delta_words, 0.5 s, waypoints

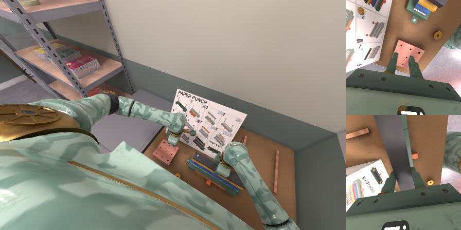R 234 636 152, -1 100 0, -52 0 -85, 40. L 17 627 291, 0 100 0, -38 0 -93, 30. Base. Camera 787, 0 78 62, 100 0 0

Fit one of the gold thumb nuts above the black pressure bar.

R right 2 up 4 tipright 1 open 15 L right 1 down 1 tipaway 0 B500500499
